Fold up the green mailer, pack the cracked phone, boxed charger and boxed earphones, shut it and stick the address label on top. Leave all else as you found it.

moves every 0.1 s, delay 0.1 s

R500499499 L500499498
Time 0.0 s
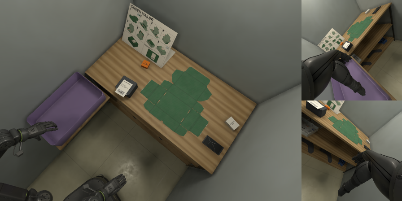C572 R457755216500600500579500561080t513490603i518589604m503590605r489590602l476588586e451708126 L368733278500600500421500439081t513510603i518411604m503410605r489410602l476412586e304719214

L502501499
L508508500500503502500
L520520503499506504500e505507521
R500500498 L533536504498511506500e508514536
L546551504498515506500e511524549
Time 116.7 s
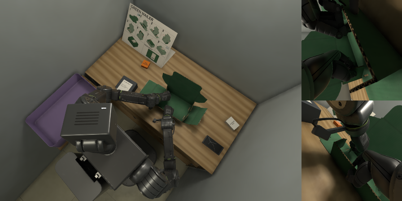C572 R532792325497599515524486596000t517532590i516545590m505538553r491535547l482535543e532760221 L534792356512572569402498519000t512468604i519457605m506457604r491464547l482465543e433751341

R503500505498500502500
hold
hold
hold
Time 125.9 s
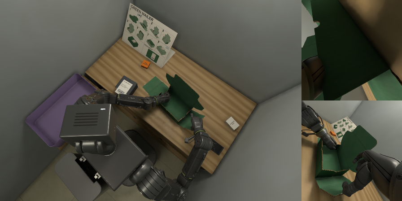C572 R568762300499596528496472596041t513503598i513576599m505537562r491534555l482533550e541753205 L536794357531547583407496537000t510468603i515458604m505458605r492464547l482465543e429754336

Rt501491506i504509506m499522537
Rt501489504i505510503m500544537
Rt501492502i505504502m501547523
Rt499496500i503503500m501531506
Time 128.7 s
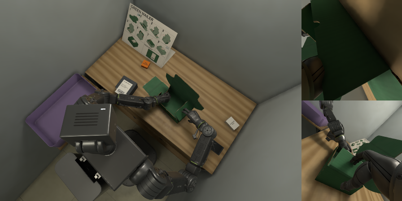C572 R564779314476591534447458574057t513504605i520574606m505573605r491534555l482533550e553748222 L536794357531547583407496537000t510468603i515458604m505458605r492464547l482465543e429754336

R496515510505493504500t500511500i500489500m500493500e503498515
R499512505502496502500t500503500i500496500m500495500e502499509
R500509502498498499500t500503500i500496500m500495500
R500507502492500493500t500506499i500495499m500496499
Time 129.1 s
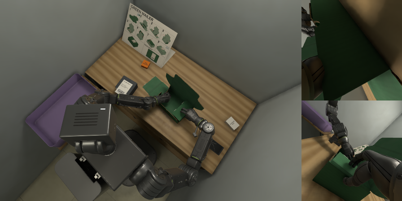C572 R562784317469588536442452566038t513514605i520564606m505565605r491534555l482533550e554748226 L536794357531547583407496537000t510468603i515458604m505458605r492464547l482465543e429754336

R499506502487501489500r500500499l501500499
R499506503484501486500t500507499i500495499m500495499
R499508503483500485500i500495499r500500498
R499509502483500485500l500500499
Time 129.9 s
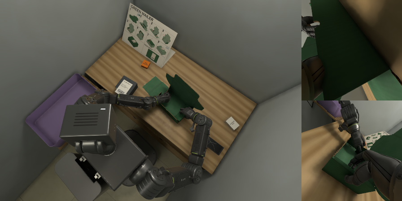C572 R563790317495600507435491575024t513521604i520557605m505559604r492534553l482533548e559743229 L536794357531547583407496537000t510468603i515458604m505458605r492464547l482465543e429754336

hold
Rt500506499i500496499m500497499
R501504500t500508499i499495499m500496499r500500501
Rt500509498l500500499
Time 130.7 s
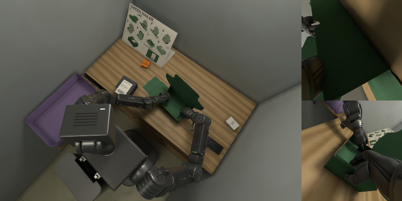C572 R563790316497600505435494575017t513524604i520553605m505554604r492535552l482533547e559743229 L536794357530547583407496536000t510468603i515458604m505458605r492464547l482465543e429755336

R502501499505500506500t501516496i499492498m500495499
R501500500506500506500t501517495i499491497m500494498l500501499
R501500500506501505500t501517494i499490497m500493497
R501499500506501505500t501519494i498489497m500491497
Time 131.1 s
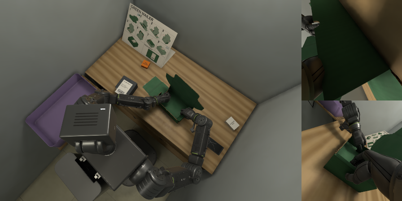C572 R564790316491599511435486575014t513526604i520552605m505553604r492535551l482534546e558744228 L536794357531547583407496536000t510468603i515458604m505458605r492464547l482465543e429754336

R501499500505500505500t501520493
R500498500505500506500t501521492i498488496m499490496
R500498501505500505500t502522491i499487495
hold
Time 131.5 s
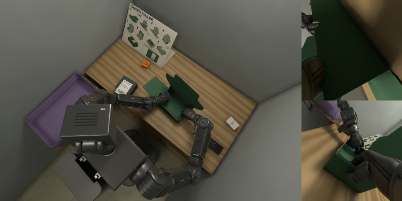C572 R564790316485597517436478574012t512527604i519551605m505552605r492535551l482534546e557745227 L536794357531547583407496537000t510468603i515458604m505458605r492464547l482465543e429754336

R500499501502500502500t503524490i498487495m499489495r500500499l501500499
Rt503525489m499489494
hold
Rt503527488i498486494m500488494
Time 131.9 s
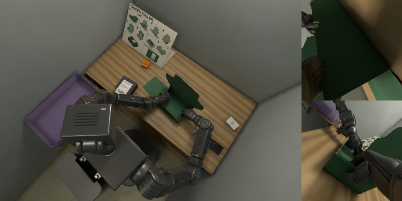C572 R564790316483597519437474573011t512527604i520551605m505551604r492535550l482534545e557745227 L536794357531547583407496537000t510468603i515458604m505458605r492464547l482465543e429754336

hold
R499498501501500501500t504528487i497485494m500487493r500501499l500500499
R499498500503500502500t504530486
R500498500504500503500t504531485i496484493m498486492
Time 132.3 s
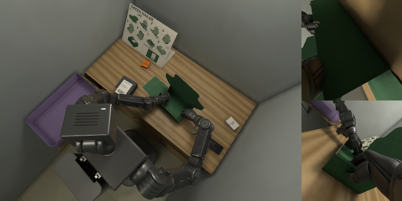C572 R564789316483596520437473573011t512527604i519550605m506551604r492536549l482534544e556746226 L536794357531547583407496537000t510468603i515458604m505458605r492464547l482465543e429754336

R500498500504500504500t505532484
R500497501504500504500
R500497500505500504500t506532483i499482492m501484491r500500499l500501499
R500497500504500503500t507533482
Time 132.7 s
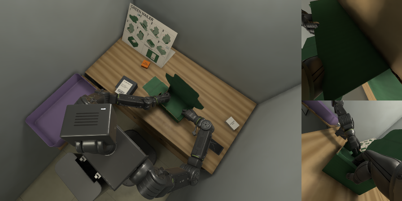C572 R564789316478594525438467571010t510528604i516550605m504551604r492536549l482534544e556746226 L536794358531547583407496537000t510468603i515458604m505458604r492464547l482465543e429754336

Rt507534481i501481491m501483490
R500499501
Rt508535479i503480490m500482489
hold
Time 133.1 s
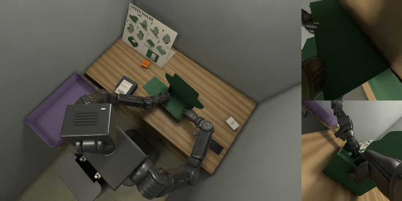C572 R564789316477594527439465571009t509528603i514550605m501551604r492536548l482535543e555746226 L536794358531547583407496537000t510468603i515458604m505458604r492464547l482465543e429754336

Rt510537478i502479490r500501499
Rt506529486i501483492m502485491
R499500501497500497500t501511497i499494498m500495498r499500500
R498501502493500494500t498500500i498500500m498500500r500499501
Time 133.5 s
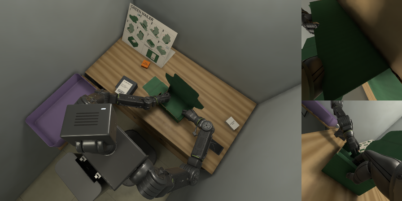C572 R564789316478594526439466571010t511527604i516550605m506551604r492536547l482535543e555746226 L536794358531547583407496537000t510468603i515458604m505458604r492464547l482465543e429754336

R498502502490500491500t499499500i499502500m496501500
R498502502489500490500t499500499i499502500m499502500
R499503502488500490500t500500499i499502500m499502500
R499504502489500491500t500499499i499503500m499503500
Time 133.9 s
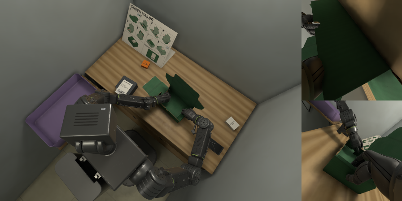C572 R563790316488598514436482574017t509524604i515553605m502554605r492535548l482535543e558744227 L536794357530547583407496536000t510468603i515458604m505458605r492464547l482465543e429754336

R499504502490500492500t500499499
R499504502491500492500t504506499i503498499m502498499r500498507l501498507
R499503502493500494500t505523493i504488496m503489496r500499505l501498505
R499503501494500495500t507536483i502480492m502482492r500500502l500499502
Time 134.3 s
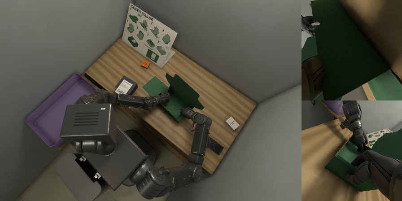C572 R564790316498600504435496576015t511526603i517553605m503554604r492534551l482533548e559743230 L536794358530547583407496536000t510468603i515458604m505458605r492464547l482465543e429754336

R499504501t507538478i500479491m501481490r500501499l500500498
R499504501i499482492m500483491r500501498
Rt507537478l501501498
R499504500r499500498l501501498
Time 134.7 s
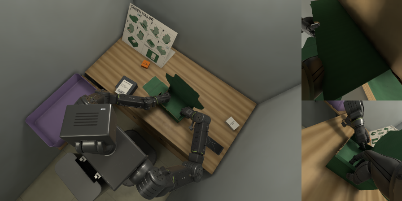C572 R564791316500600501435500576009t511528603i522549604m499551603r492535549l482533546e559743230 L536794357530547583407496536000t510468603i515458604m505458605r492464547l482465543e429754336

R499503500502500502500m505484492r499501498
R500502500504500504500
R500501499505500506500t507537477i494483492m504483491l500500499
R499501499506500506500
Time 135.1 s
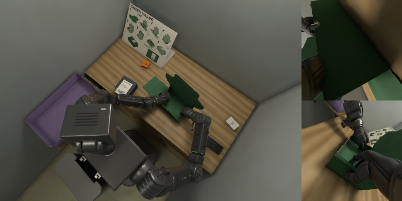C572 R564790316497600504435495576009t512529603i523549604m503551604r491536548l482534544e559743229 L536794357530547583407496536000t510468603i515458604m505458605r492464547l482465543e429754336

R498500499506500506500i493481491
R498499499507500506500i491481490m497486493r500500499l500501499
R498499500507500506500
R499498501507500506500
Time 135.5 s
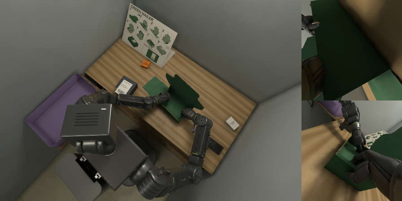C572 R564790316491599512436485575008t511529602i521549604m504550604r491536547l482535543e558744227 L536794357531547583407496537000t510468603i515458604m505458605r492464547l482465543e429754336

R499497501507500507500t508536478i496481491m500485492
R499497501507500507500m501484491
R500496500507500507500
R500496500507500506500t511536477i501484492
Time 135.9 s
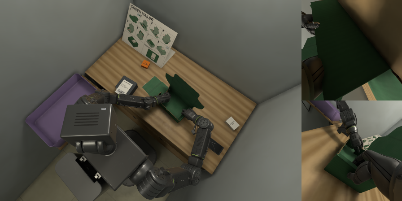C572 R564790316484597519437475574007t510529603i516549604m508550604r491536547l482535543e557745226 L536794358530547583407496536000t510468603i515458604m505458604r492464547l482465543e429754336

Ri501485493m497487493
hold
Ri498483491m496486492
R498498502501500501500
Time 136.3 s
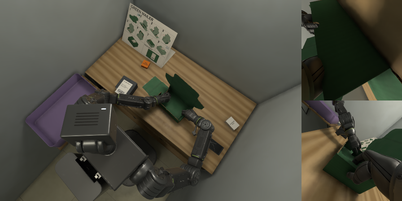C572 R564789316481595523438470572007t511530602i518549605m507550604r491536547l482535543e556746226 L536794358531547583407496537000t510468603i515458604m505458604r492464547l482465543e429754336

hold
hold
R498500501497499498500
R498502502494499495500
R498503502491500493500t510536477i497482490
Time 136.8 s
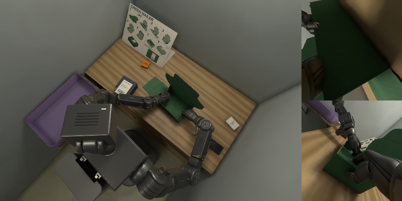C572 R564789316482596521437472573007t512530602i520549604m508550604r491536547l482535543e557745226 L536794358531547583407496537000t511468603i515458604m505458604r492464547l482465543e429754336

R497503502490500492500
R497503502490500492500
R498504502490500492500i500484493
R498505502492500493500
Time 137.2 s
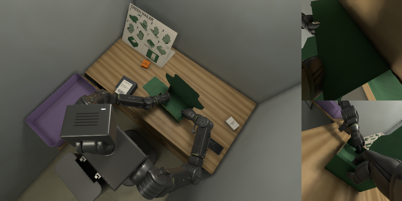C572 R564790316492599510435487575006t512530602i517549604m507549603r491536546l482535543e558744228 L536794357530547583407496536000t510468603i515458604m505458605r492464547l482465543e429754336

R498505502493500494500e505495505
R498506501493500495500t510536477i495482491
R497507500494500495500
R497507500494500495500
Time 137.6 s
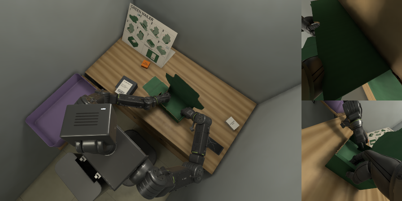C572 R564791316499600502435498576006t514530602i520548604m508549602r491536547l482535543e560742230 L536794358530547583407496536000t510468603i515458604m505458605r492464547l482465543e429754336

R498508501494500496500t510536476i498485493
hold
hold
R498507500i495484492
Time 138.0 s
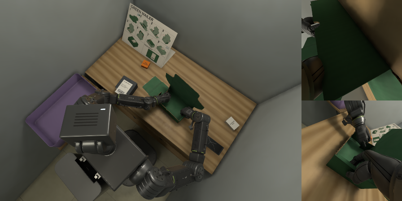C572 R564791316503600497435504576005t514530602i522547603m508548602r491536547l482535543e560741231 L536794358530547583407496536000t510468603i515458604m505458605r492464547l482465543e429754336

hold
hold
R497508500t509531482i496488494m497491497
R497509500t509527486i497490496m497493498
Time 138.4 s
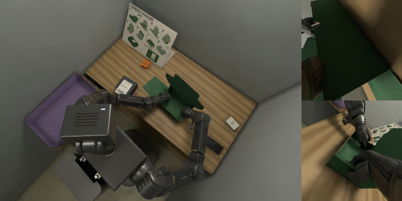C572 R564791316503600497435505576005t514530602i520547603m507548602r491536547l482535543e560741231 L536794358530547583407496536000t510468603i515458604m505458605r492464547l482465543e429754336

R498510500500500501500t502521491i498494498m497495498
R498511500501500502500t502519492i500495498m498496498
R498512500502500503500t502517494i500496499m499496499
R499513501504500504500t503516494m500497499
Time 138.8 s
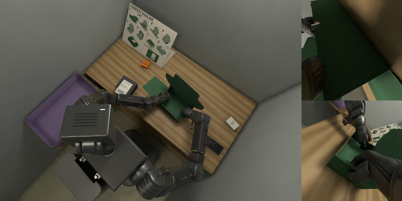C572 R564791316502600499435503576006t512529603i519547603m505548602r491536546l482535543e560742231 L536794358530547583407496536000t510468603i515458604m505458605r492464547l482465543e430754336

R499514500504500504500t503515494i499497499
R499515500504500505500t502515495m500498500
R499515500503500504500i499498499m500499500
hold
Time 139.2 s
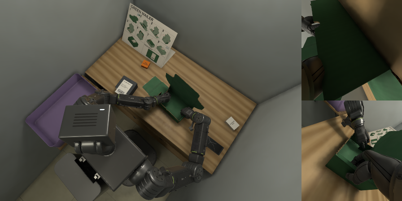C572 R564791316499600504434496575008t512526603i519546603m505547602r491536545l482535543e559742230 L536794358530547583407496536000t510468603i515458604m505458605r492464547l482465543e430754336

Rt502516495
Ri500499500
hold
R499514499499501503500t502516495
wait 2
R499515499t502513496i500501500m500501500
